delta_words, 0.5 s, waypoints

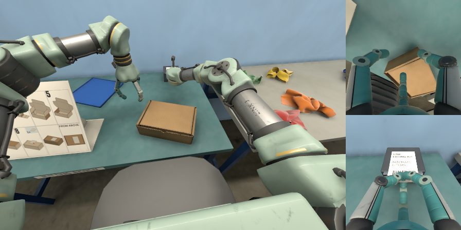R -4 407 751, -8 41 91, 88 46 -13, 0, tips 0 -6 147, 7 3 146, -9 5 146. L -182 341 432, 0 100 0, 22 0 98, 71, tips 0 43 147, 37 -22 147, -37 -22 147. Base. Head -8 48. Camera 490, 0 75 67, 100 0 0

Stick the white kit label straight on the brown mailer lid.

R right 3 up 50 near 26 tipaway 0t500510495i490496494m509495494 L up 1 near 1 open 1t500500500i500500500m500500500 B500500500
